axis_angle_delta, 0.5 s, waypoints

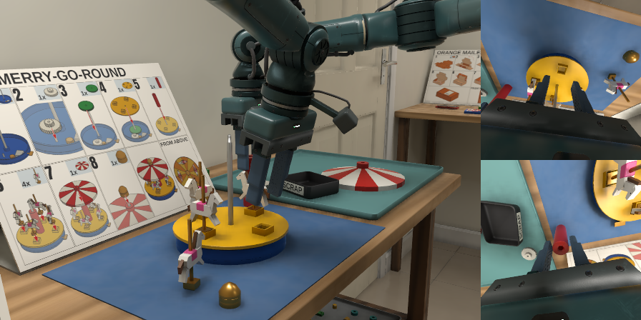R 584 -137 86, 0 0 -100, 0 100 0, 35. L 438 33 93, 25 0 -97, 2 100 0, 42. Base. Camera 56 610 293, 58 -79 -22, -81 -59 -1

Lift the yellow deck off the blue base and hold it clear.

right position: -0.2 0.0 2.3; gripper: 4.6
left position: 0.1 0.1 -4.5; rotation: 0.91 0.41 -0.06 0.3
base: 0.0 0.0 0.0
